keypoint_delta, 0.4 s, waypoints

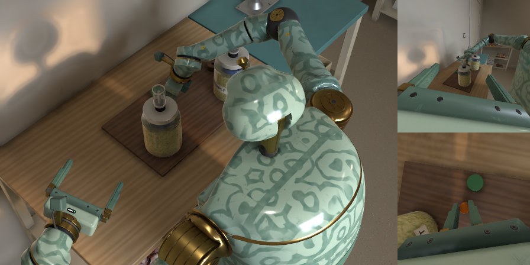R -107 1273 1149, -36 92 12, 33 0 94, 22. L -233 963 633, 31 7 95, 91 25 -32, 110. Base. Camera 1331, 0 79 62, 100 0 0

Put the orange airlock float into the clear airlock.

R499452492508501521493501480 L500500500 B500500500
